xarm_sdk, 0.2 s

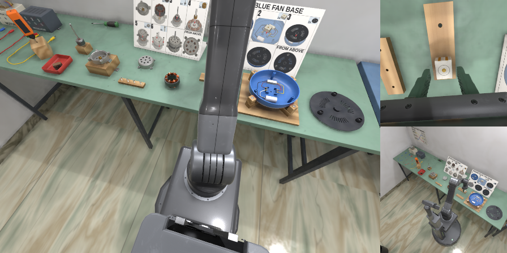R 560 24 874, 0 0 -100, 100 -1 0, 48. Base. Camera -103 18 1432, 50 13 -86, 26 -97 0
arm.set_servo_cartesian([559.5, 24.4, 873.7, 179.9, 0.0, 89.6])
arm.set_gripper_position(370)
base.move(0.0, 0.0, 0.0)

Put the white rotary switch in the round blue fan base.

arm.set_servo_cartesian([559.4, 24.4, 864.0, 179.9, 0.0, 89.6])
